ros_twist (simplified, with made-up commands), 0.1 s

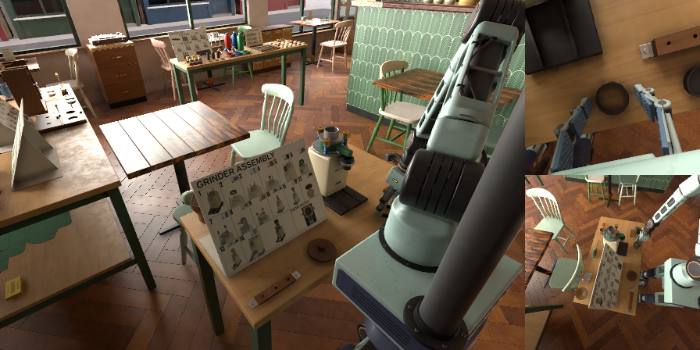R 276 -330 28, 17 1 -99, 0 -100 -1, 82. Base. Camera -136 486 734, 68 -46 -57, -58 -82 -3

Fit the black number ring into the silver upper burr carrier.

twist: {linear: {x: 0.000, y: 0.000, z: 0.000}, angular: {x: 0.00, y: 0.00, z: 0.00}}
gripper: {position: 0.052}
cmd_vel: {linear: {x: 0.000, y: 0.000}, angular: {z: 0.00}}
